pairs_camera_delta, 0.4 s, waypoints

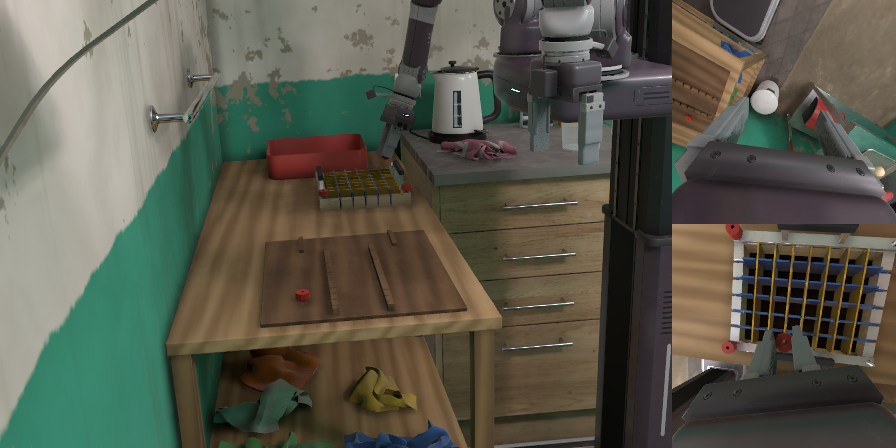R 130 -192 2089, -32 94 15, -33 -26 91, 25. L 321 -107 1115, 6 95 30, 41 25 -88, 94. Base. Camera 571, -6 -95 -30

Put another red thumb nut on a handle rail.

R: position x=+20 y=-40 z=+141 rotation rx=+1.0 ry=+13.1 rz=+4.0 grip=-10 | L: position x=+0 y=+0 z=+0 rotation rx=-0.1 ry=+0.0 rz=+0.0 | base forward=+0 left=+0 turn_left=+0.0
